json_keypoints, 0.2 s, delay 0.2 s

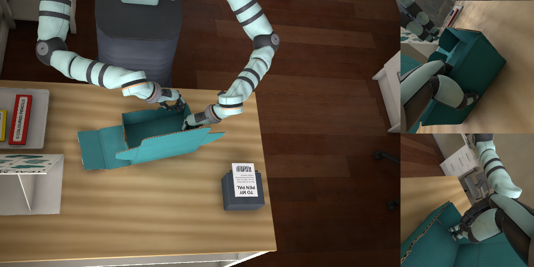R 477 104 116, 17 23 -96, -22 96 19, 4, tips 14 35 100, 17 50 103, 3 54 104. L 513 178 26, 12 -2 -99, -7 100 -3, 4, tips 15 -30 103, 20 -47 105, 3 -46 103. Base. Camera 1066 -64 1221, -40 21 -89, 7 98 19
{"right": {"points": [455.7, 76.7, 230.8, 479.3, 92.7, 113.6, 473.9, 115.8, 118.1], "thumb": [13.6, 35.0, 100.3], "index": [17.1, 49.6, 102.8], "middle": [3.3, 53.9, 103.8]}, "left": {"points": [498.3, 181.5, 145.4, 512.3, 190.4, 26.0, 514.0, 166.6, 26.8], "thumb": [14.7, -30.0, 103.3], "index": [19.9, -46.9, 104.9], "middle": [3.4, -45.9, 103.2]}, "base": [0.0, 0.0, 0.000]}

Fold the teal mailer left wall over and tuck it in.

{"right": {"points": [493.6, 0.5, 239.3, 513.4, -6.3, 119.2, 503.6, 36.0, 123.1], "thumb": [13.0, 21.4, 104.0], "index": [17.6, 57.7, 105.2], "middle": [3.3, 57.5, 105.3]}, "left": {"points": [498.2, 181.9, 143.3, 512.2, 189.3, 23.9, 513.6, 169.4, 24.5], "thumb": [15.2, -46.6, 96.1], "index": [17.0, -33.3, 98.7], "middle": [3.6, -42.8, 101.7]}}
